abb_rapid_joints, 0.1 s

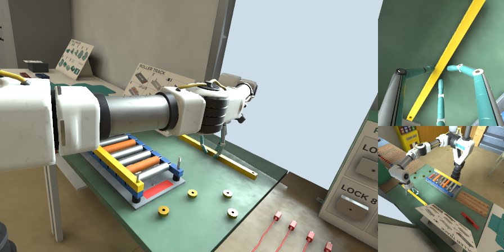R joints 95 8 -89 35 -91 90 18, 739 -30 20, 0 0 -100, -99 -15 0, 39, tips 0 -26 200, 23 13 200, -22 13 200. Torso joints 283. Base. Camera 118 -540 453, 62 68 -38, 77 -62 16
MoveAbsJ [94.6,7.5,-89.2,34.6,-91.1,89.8,18.2], vmax, fine, tool0;
g_MoveTo 39.1;
Set_thumb [0.0,-26.5,199.5];
Set_index [22.5,12.8,199.5];
Set_middle [-22.0,13.0,199.7];
Set_torso [282.8];
Set_base [0.0,0.0,0.0];

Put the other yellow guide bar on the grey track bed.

g_MoveTo 33.5;
Set_thumb [0.0,-28.0,199.6];
Set_index [18.4,10.3,199.5];
Set_middle [-16.9,9.9,199.7];
Set_base [0.0,-0.1,0.0];
